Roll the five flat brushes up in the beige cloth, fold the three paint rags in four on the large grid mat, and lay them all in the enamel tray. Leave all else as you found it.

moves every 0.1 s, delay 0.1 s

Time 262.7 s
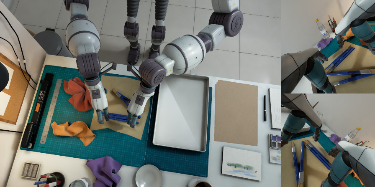C573 R456746310500600500510500400119t521486651i530624655m505630654e418720441 L493744304500600500539500592119t521514652i530372654m506370655e596704396

R522501521495499500500 L512500496
R521500520494499499500 L512499496
R520500520494499499500 L512500495
R520501520495499499500 L512500495
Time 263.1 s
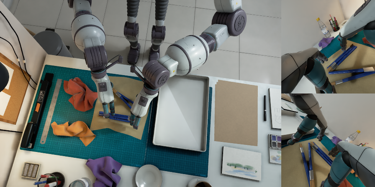C573 R462745316500600494511494401119t521486651i530624655m505630654e420723449 L496744303500600500539500592119t521514652i530372654m506369655e599703396

R520501520495499499500 L511500495
R519501518495498500500 L511500495
R512506512497499500500 L507500497
R505511503 L503500499
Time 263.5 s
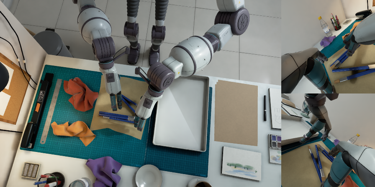C573 R471746324502599486513485402119t521486651i530624655m505630654e423726459 L501744300500600500539500592119t521514652i530372654m506369655e602702396

R500515499
R499513497
R497508491
R495503484
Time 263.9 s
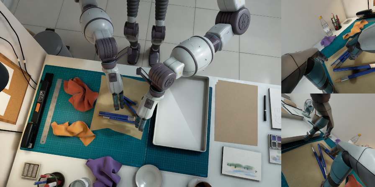C573 R472750325502599485513485402119t521486651i530624655m505630654e424727461 L502744300500600500539500592119t521514652i530372654m506369655e603702396

R493500479
R493500479
R493500479
R493500480
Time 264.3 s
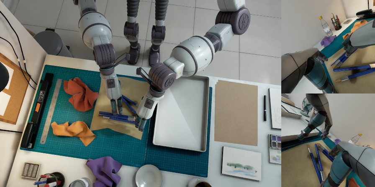C573 R470751317502599485513485402119t521486651i530624655m505630654e424726455 L502744300500600500539500592119t521514652i530372654m506370655e603702396

R493500480
R493500480
R493499479
R493500481 L498501499
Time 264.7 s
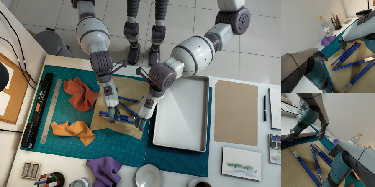C573 R467751309502599485513485402119t521486651i530624655m505630654e424724448 L502744300500600500539500592119t521514652i530372654m506369655e603702396

R492500485501501500500 L489505496
R491502491503502500500 L479510494
R490502493504502500500 L473513492
R490503494505502501500 L474512492
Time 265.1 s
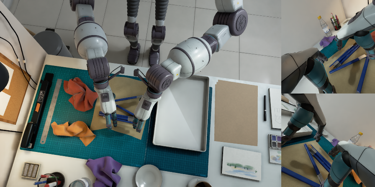C573 R464752303502599487512487402119t521486651i530624655m505630654e424722442 L498746299500600501539500592119t521514652i530372654m506369655e598703395

R493503496505502501500 L482510495
R497502497506501501500 L493508499
R499503499506500501500 L499507501
R500501499505500501500 L499506501
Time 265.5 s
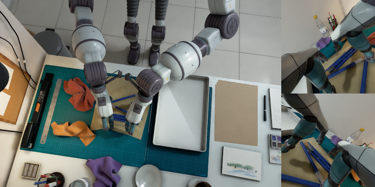C573 R461753301500600495509495401119t521486651i530624655m505630654e424720437 L490750297500600501539499592119t521514652i530372654m506369655e591704393

R499502500504500500500 L499504500
hold
R499500499500500500500
hold
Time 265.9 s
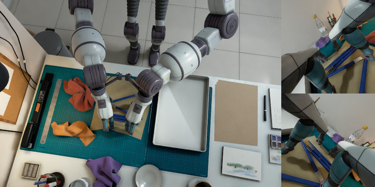C573 R461754301500600500510500400119t521486651i530624655m505630654e424719434 L490752297500600501539500592119t521514652i530372654m506369655e591705394

hold
hold
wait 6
R500500501t500502501i500503499m500498500 L500500501t500498501i500501500m500503500
R500500502t500505502i500502499 L501500502t500496501i500502500m500502499
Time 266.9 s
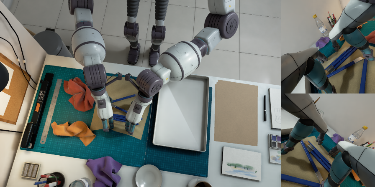C573 R461754301500600500509500400119t521486651i530624655m505630654e424719434 L490752297500600500539500592119t521514652i530372654m506369655e591705394

R499500503m501500500 L501500503t500496501i500502500m500505499
R499500503t500509502i500502499m500499500 L501500502t500495501i500499500m500501500
R500500503t500509502i500502500 L501500502t500497500i500495498m500502500
R500501503 L501500502t500496500i500498498m500504500
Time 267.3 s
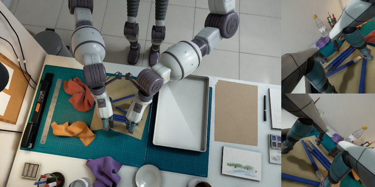C573 R460754302500600500509500400112t521492653i529621656m506629654e424719435 L490752298500600500539500592112t522509653i530379656m506374654e591705394

R500500503t500504500 L501500503t500497500i500499499m500505500
R499500503t500502500m500499500 L501500503t500496500i500500498m500506500
R499500502t500502500i500499500m500498500 L501500502t500496500i500501498m500506500
R499500502t500503500i500498500m500498500 L501500502t500496501i500495499m500501501
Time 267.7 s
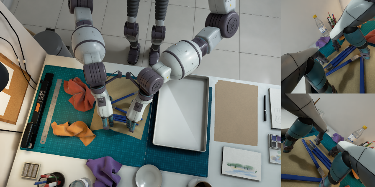C573 R460754303500600500510500400106t521499655i530624655m505627654e423720436 L491752299500600500539500592104t522504653i530380656m506378654e592705395

R500500502t500497499i500500499m500497500 L501501502t500489501i500500501m500504501
R500500503t500498499i500498499m500494500 L501501503t499497500i500503499
R500500503t500499499i500495499m500492500 L501500503t499499499i500508499m500504499e503498499
R499500503t500503499i500491500m500490500 L501499503t500500499m500504499
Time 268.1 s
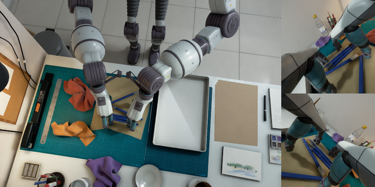C573 R460754304500600500509500400103t521499654i530622655m506624654e423720437 L491752300500600500539500592093t522495654i529381657m506383655e592706396

R499500502i500495500m500489500 L501499502t500497500i500504499m500505500
R499501503t500504500i500495500m500495500 L500501503t500496500i500504500m500505500
R500500503t500505500i500495500m500495500 L501501502t500495500i500505500m500505500
R500500503t500505500m500495500 L501500502t500499500i500501500m500501500
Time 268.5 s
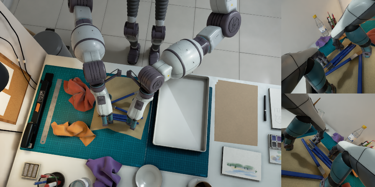C573 R460754305500600500509500400090t521502653i529614655m506612654e423720438 L492752301500600500539500592086t521495653i530387655m506389654e594705396

R499500503t500505500i500495500 L501500502t500496500i500502500
R499501503t500505500i500495500m500495500 L501500503t500494500i500505500m500502500
R499501503t500505500i500495500m500495500 L501500503t500493500m500503500
R500500502t500504500i500495500m500495500 L501500502t500493500i500506500m500505500
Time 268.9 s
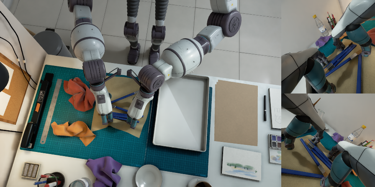C573 R460754307500600500509500400079t521508653i529608654m506606654e422720439 L492752302500600500539500592079t521490653i529390655m506390654e594705397

R500500502t500504500i500495500m500495500 L501500502i500504500m500504500
R500500502t500504500i500495500m500495500 L501500502t500495500i500505500m500505500
R499500503t500504500i500495500m500495500 L501500502t500494500i500506500m500505500
R499499503t500504500i500495500m500495500 L501499502t500494500m500505500
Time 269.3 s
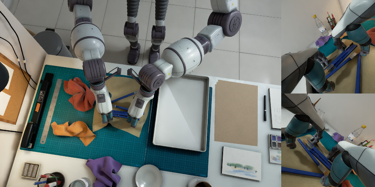C573 R460754308500600500509500400068t521513653i529602655m506600654e422721440 L492752303500600500539500592067t522483653i529396654m506396654e595706397

R499500503t500504500i500495500m500496500 L501500503t500494500i500505500m500505500
R500500503t500504500i500495500m500496500 L501500503t500493499i500506500m500505500
R500500502t500504500i500495500m500496500 L501500502t500494499i500506500m500505500
R500500502t500504500i500495500m500496500 L501500502i500505499m500505499
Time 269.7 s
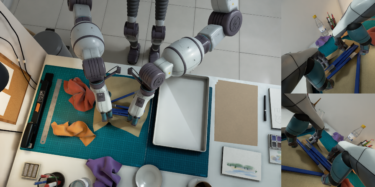C573 R459754309500600500509500400059t522517653i529597655m506595654e421721441 L493752304500600500539500592055t522477653i529402655m506402654e596706398

R499500503t500504500i500495500m500496500 L501500502t500496499i500505499m500505499
R499501503t500504500i501495500 L501501503t500495499i500505499m500505499
Rt500504500 Lt500494499i500505500
Rt500505500i501500500 Lt500494500i500505500m500503500
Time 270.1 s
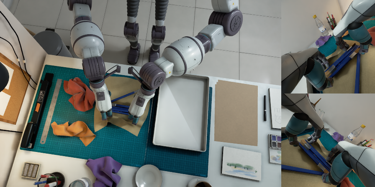C573 R459754310500600500509500400048t522522653i530591655m506590654e421721442 L493752305500600500539500592041t522470652i529409654m506409654e596706398

Rt500502500i500498500 Lt500498500i500503500
Rt500507499i499495499m500498499 L500501500t500501501m500502501
Rt501511498i499490498m500496499 Lt499508502i501499501m500500501
Rt501512498 Lt499509502m500499501
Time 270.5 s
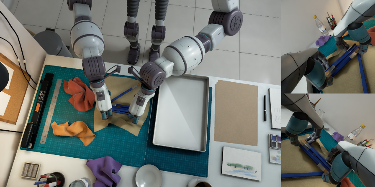C573 R459754310500600500509500400045t521524653i530590655m506589654e421721442 L493752305500600500538500592035t522467652i529412654m506412654e596706399

R500500500t501508499i500492499m500497500
Rt500500501i501500500m500503501 Lt500504500
Li500498501
hold
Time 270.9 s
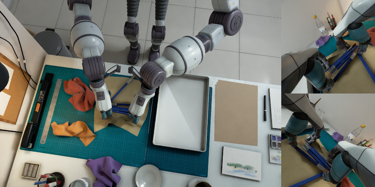C573 R459754310500600500509500400040t521527653i530589655m506586654e421721442 L493752305499600500538500592044t521476654i530412655m506411655e597706399

Lt500499500
Ri500499500 Li500498500
Lt500497500
hold
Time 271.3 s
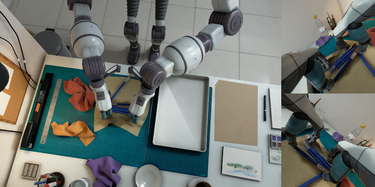C573 R459753310500600500509500400043t521526654i530590655m506589654e421721442 L493752305499600500538500592045t521476654i530411655m506411655e597706399

Rm500501500
R501496500t501499499i499500500m500502500 L500496500t500500499i500496500m500498500
R501489500t501500499i499499500m500501500 L500489500t500498499i500498500m500499500
R500483499t500496499i500502500m500504500 L500483499t500502500i500496500m500497500
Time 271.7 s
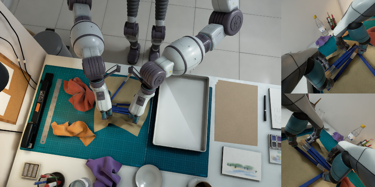C573 R459753310500600500509500400043t521526654i530590655m506589654e421721442 L493752305500600500539500592043t521475654i530411655m506411655e597706399

R499481499t500497500i500503500m500503500 L499482499t500501500i500501500m500499500
R492484496 L497486504498499500500t500505500i500497500m500496500
R482487490i500501500 L493491511496498501500t500501500i500501500m500500499
R473490485 L490496516495498502500t500504500i500497500m500497500
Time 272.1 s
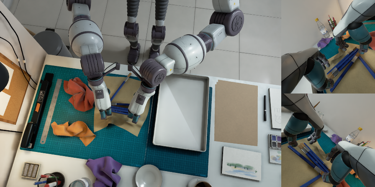C573 R458746309500600500510500400049t521523653i530593655m506593654e420720440 L493744305499600499538501592048t521476653i530407655m506408655e597705397

R471490485 L489496516494498502500t500501500i500500499m500499500
R471490485 L490496516494498502500t500504500i500496500m500496500
R473490485 L491496516494497502500t501500500i500499500m500499500e500508511
R472491485 L491497516495497502500t500503500i500497500m500497500e499508511
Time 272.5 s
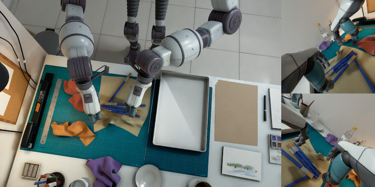C573 R447742303500600500510500400050t521523653i530593655m506593654e414716435 L489742311497600491535510593053t521479653i530406654m506405654e597709403

R473490485 L490497515495498502500t500506500i500494500m500494500
R480493489 L483500519495498502500t500508500i500493500m500493500
R491497495 L475504523495498501500
L470507526495498501500
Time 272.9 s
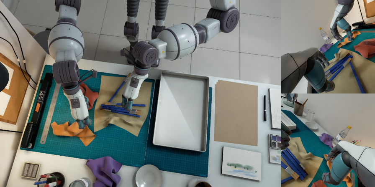C573 R437738298500600500510500400050t521523653i530593655m506593654e410712431 L485741317494599484532517593062t521483653i530401655m506401654e596713408

L468506526495499501500m500499500
L468507526495499501500e479512515
L469507525495499501500e479511514
L478509518497499501500
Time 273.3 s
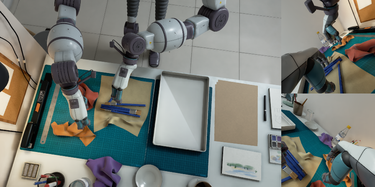C573 R436738297500600500510500400050t521523653i530593655m506593654e410712431 L471744328493597477529524593070t521487653i530397655m506397654e586719415

L490511509
L499512502
L501512500
L502509495
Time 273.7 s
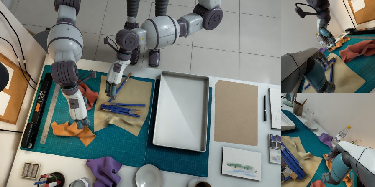C573 R436738297500600500510500400050t521523653i530593655m506593654e410712431 L466747333492596474527527592070t521487653i530397655m506397654e582722419

L504504489
L505500485
L506500485
L506500485e504495491
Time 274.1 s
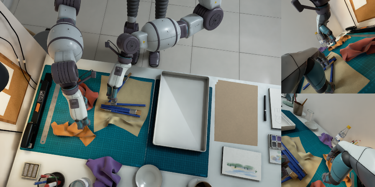C573 R436738297500600500510500400050t521523653i530593655m506593654e410712431 L467750329492596474528527592070t521487653i530397655m506397654e583721418

R500500500 L506500484e504495490
L506500484e503495491
L506501485e503496493
L505500485e502496493
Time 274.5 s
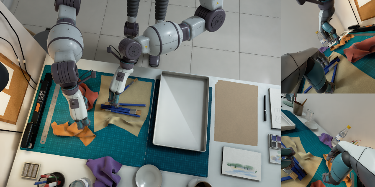C573 R436738297500600500510500400050t521523653i530593655m506593654e410712431 L469750323492596474528527592070t521487653i530397655m506397654e584719414

L504499486
L503500488
L503500488
L503500488
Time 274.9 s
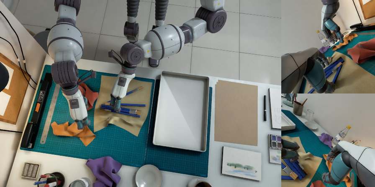C573 R436738297500600500510500400050t521523653i530593655m506593654e410712431 L471750318492596474527527592070t521487653i530397655m506397654e584718411

L503500488
L503500488
L503500488
L503500487
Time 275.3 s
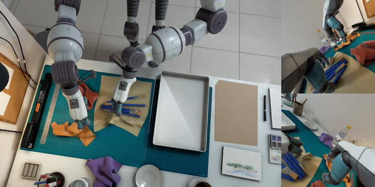C573 R436738297500600500510500400050t521523653i530593655m506593654e410712431 L472750313492596474528527592070t521487653i530397655m506397654e584717409

L503500488
L503500491
hold
hold
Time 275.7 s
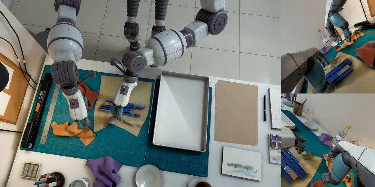C573 R436738297500600500510500400050t521523653i530593655m506593654e410712431 L473750307492596474527527592070t521488653i530397655m506397654e584715407

hold
hold
hold
hold
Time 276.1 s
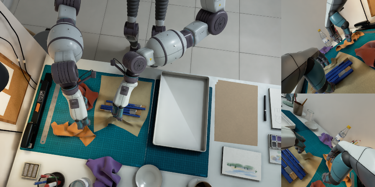C573 R436738297500600500510500400050t521523653i530593655m506593654e410712431 L474750307492596474527527592070t521487653i530397655m506397654e584715407

hold
hold
hold
hold
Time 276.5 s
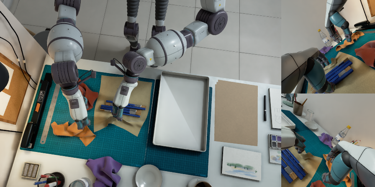C573 R436738297500600500510500400050t521523653i530593655m506593654e410712431 L474750307492596474528527592070t521487653i530397655m506397654e584715407

hold
R502501499 L500494501t500496500i500503500m500503500e502498497
R504502497t500504500i500497500m500499500 L500488502t500493500i500506500m500506500e503497496
R506503496t500501500i500498500 L500484502t500490500i500509500m500509500e502497496
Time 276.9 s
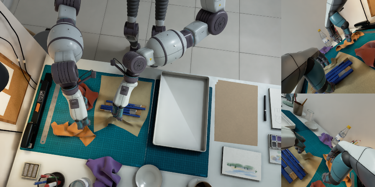C573 R436738297500600500510500400050t521523653i530593655m506593654e410712431 L474749307492596474528527592069t521487653i530398655m506398654e584715407

R507504496i500499500 L502487500t500489500i500511500m500510500e502497496
R509506496500501500500t500506499i500496499m500497499 L509492490503500499500t500498500i500502500m500501500e504493489
R510508496500503500500t500501500i500498500m500499500 L518499479507500498500t500493499i500505499m500502499e505488482
R512511496500504500500t500501500 L523503472509500497500t500501500i500502500m500502500e506484478
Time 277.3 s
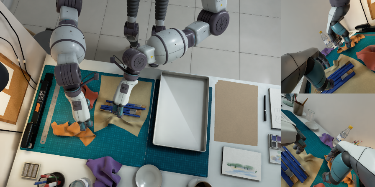C573 R439740296500600500509500400045t522525653i530590654m506592654e412713429 L475744307492597475528526593048t522476653i530408655m506407654e586713404

R513512496499504500500t500506500i500495500m500498500 L523503471509500497500t500497500i500503500m500504500
R513511497499503500500t500499500i501500500m500501500 L523502472509500498500t500497500i500502500m500501500
R512510498499503500500t500504500i500497500m500498500 L523503473510500498500t500500501i500501500m500501500
R512510497500504500500t500497500i500503500 L523503472509499497500t500499500i500501500
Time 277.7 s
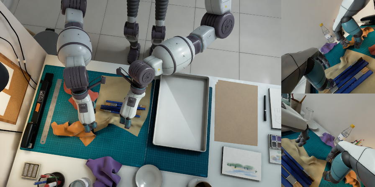C573 R444744294500600500504500400038t522530653i530586654m506590654e417714429 L484745296496599488529513595043t522474653i530411654m506409654e588707396

R511511497500504500500 L521503474508499497500t500493499i500505499m500503500
R507512498 L513507483505500499500t500499500i500499500m500499500
R503513500 L505510494m500501500
R500513501 L500513501i500497501
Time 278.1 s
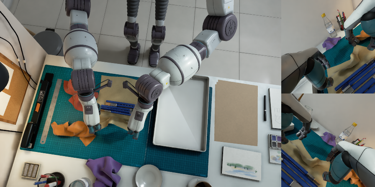C573 R449749293500600499499499400041t522527653i530589654m506589654e422716429 L492747286499600499528501596037t522470653i530414654m506411654e587702389

R499511500 L500511501t500502500m500501500
R500509500 L500510500
R500507500 L500507500
R500505499 L500505500
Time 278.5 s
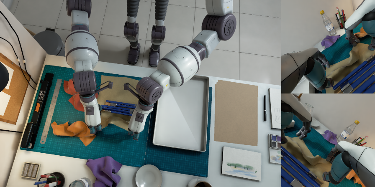C573 R449754293500600499499499400041t522527653i530589654m506589654e423717430 L492752287499600499529501596042t521473653i530411655m506411654e587703390

R500504499 L500504500
hold
R500501501 L500501500
hold
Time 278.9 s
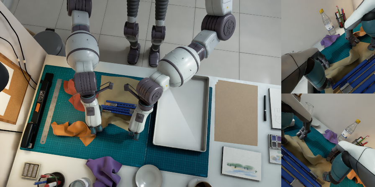C573 R449755293500600499499499400041t522527653i530589654m506589654e423717430 L492754286499600499529501596042t521473653i530411655m506411654e586703391

Rt500500501
Rt500499501
R500501500 L500501500
R500502500 L500502500
hold
Rt499498500
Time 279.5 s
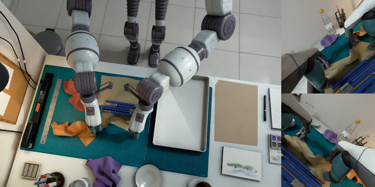C573 R449755293500600499499499400041t522528653i530589654m506589654e423717430 L493754286499600499529501596042t521473653i530411655m506411654e586703391

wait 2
Rt500499500 Lt500499500i500501500
R500502501t500505500i500497500m500499500 L500501501t501494499i500505499m500501500
R500502502t501511498i500493499m500497499 L500501502t501488498i500508498m500503499
R499502502t501518497i500489498m500494499 Lt502482497i500512498m500505499
R499502501t501517496i500490498m500494499e496500503 L500500501t501485497i500509498m500505499
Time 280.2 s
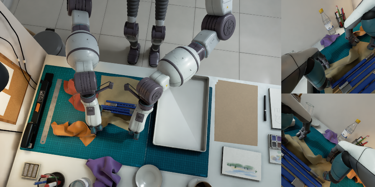C573 R449755294500600500499500400036t521530653i530586654m506588654e423717430 L493754287499600499529501596034t521469652i530415654m506412654e586704391

R500501501t501512497i500493498m500495499 L501500501t501490498i500507499m500505500
R500500502t501507498i500495499m500495499 Lt500494498i500505499m500505499
Ri500496500 L501500502t500495499i500504499m500505499
R500500502t500503500i500497500m500496500 Lt500496499i500504499m500504499
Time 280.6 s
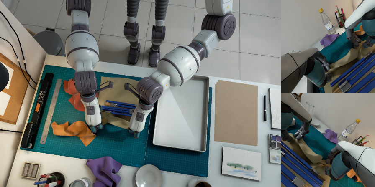C573 R449756294500600499499499400010t523547649i530576652m506581653e422717431 L493754288499600499528501596011t523454650i530425652m506418653e587704391

R500500502t500503500i500497500m500497500 L500500502t500497500i500503500m500503500
R500501502t500503500i500497499m500497500 L500500502t500497500i500503500m500503500
R500500502t500504500i500496500m500497500 L501500502t500497500i500503500m500503500
R500501502m500497500 L501500502t500497499i500503499m500503500
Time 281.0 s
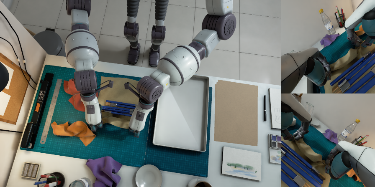C573 R449755295500600499499499400003t523551649i530572652m506577652e422717432 L493754288499600499528501596003t523449649i530429652m506423652e587704392

R500501502t500504499i500496499m500497500 L501501502t500496499i500504499m500503500
R500501503t500504499i500496499m500496500 L501501502e502498498
Ri500495499 L501501502t500495499i500504499m500502500
R500501502t500505499 Li500505499
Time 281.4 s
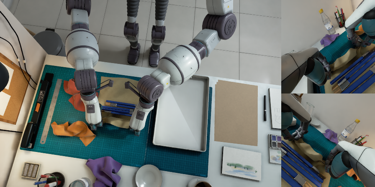C573 R449755296500600499499499400000t523552650i530571652m506574653e421717432 L493754289499600499528501596000t523449649i530430652m506426652e588704392

R500501502t500506498i500494498m500497499 L500500502501500500500m500502500
R500501502t500507498 L500500502t501494498i499506499
R500501502i500493498 L500500502t501493498m500502500
Li499506498
